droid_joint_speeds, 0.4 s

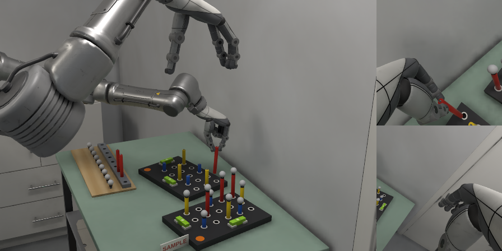R joints 65 91 -20 93 -91 96 -159, 539 -428 563, 0 0 -100, 100 0 0, 104, tips 9 -10 133, 25 112 135, 7 113 135, -11 113 131. L joints 64 22 -57 65 38 -64 48, 830 59 146, -1 0 -100, -99 13 1, 0, tips 17 -39 134, 17 -62 136, 7 -49 68, -12 -47 60. Torso joints 831. Base. Camera 148 -1282 792, 37 86 -36, 92 -40 0

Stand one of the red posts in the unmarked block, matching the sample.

[0.00, 0.00, 0.00, 0.00, 0.00, 0.00, 0.00, 0.00, 0.000, 0.000, 0.000, 0.000, 0.000, 0.000, 0.000, 0.000, 0.000, 0.000, 0.000, 0.000, 0.01, -0.05, -0.08, -0.14, 0.02, 0.13, 0.01, 1.00, -0.002, -0.001, -0.001, 0.000, 0.000, 0.000, 0.000, 0.000, 0.000, 0.000, 0.000, 0.000, 0.000, 0.000, 0.000, 0.000]
